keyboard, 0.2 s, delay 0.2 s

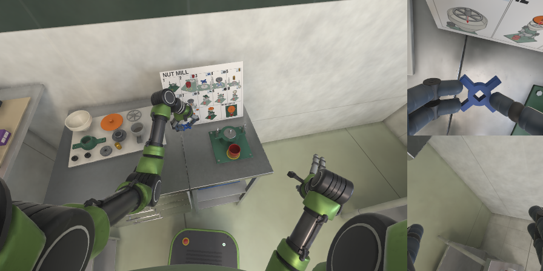R 414 671 257, 42 62 66, 33 -78 52, 126, tips 0 -75 146, 12 74 147, -12 74 147. L -92 734 527, 0 100 0, 94 0 33, 29, tips 0 24 129, 12 -22 130, -12 -22 130. Base. Camera 813, 0 84 55, 100 0 0

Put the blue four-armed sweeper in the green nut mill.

L> d35 r9 w6 e8 x15
